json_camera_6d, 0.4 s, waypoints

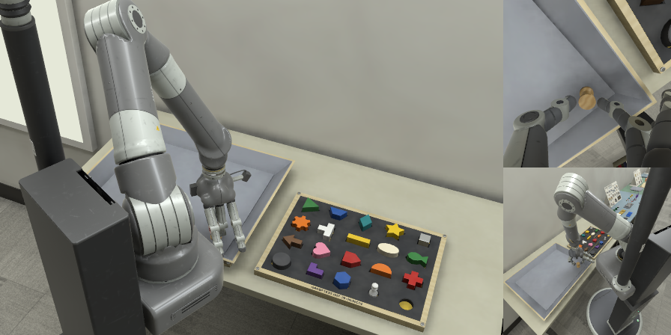R -98 153 1663, -1 79 61, 37 57 -74, 37, tips 0 -32 176, 30 124 157, 0 29 178, -30 124 157. Base. Camera 2042, 2 -77 -64
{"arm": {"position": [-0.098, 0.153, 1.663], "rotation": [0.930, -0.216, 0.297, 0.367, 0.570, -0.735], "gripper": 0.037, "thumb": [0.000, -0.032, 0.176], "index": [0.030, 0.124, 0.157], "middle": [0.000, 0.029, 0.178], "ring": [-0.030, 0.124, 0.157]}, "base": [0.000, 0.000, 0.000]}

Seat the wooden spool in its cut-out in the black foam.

{"arm": {"position": [-0.099, 0.157, 1.665], "rotation": [0.930, -0.216, 0.296, 0.367, 0.571, -0.735], "gripper": 0.014, "thumb": [0.000, -0.026, 0.176], "index": [0.030, 0.124, 0.157], "middle": [0.000, 0.020, 0.178], "ring": [-0.030, 0.124, 0.158]}, "base": [0.000, 0.000, 0.000]}
